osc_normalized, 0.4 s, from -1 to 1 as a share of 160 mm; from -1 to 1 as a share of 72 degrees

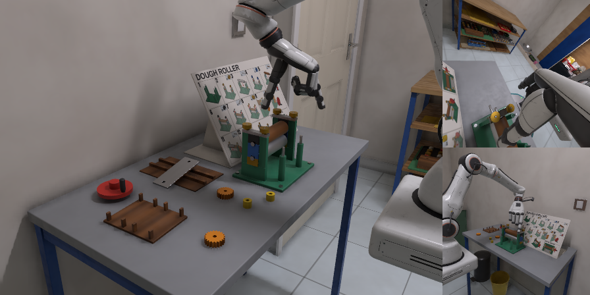R 513 -134 187, 0 0 -100, -80 -60 0, 100, tips 22 -16 175, 22 148 176, 8 62 106, -14 57 94, -30 55 85. Base. Camera 51 881 496, 54 -76 -38, -81 -58 1

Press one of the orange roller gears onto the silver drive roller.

[0.080, 0.152, 0.011, 0.001, 0.029, 0.079, -0.16, 0.000, 0.106, 0.010, -0.002, -0.065, 0.013, 0.000, 0.000, 0.000, 0.000, 0.000, 0.000, 0.000, 0.000, 0.000, 0.000, 0.000, 0.000]
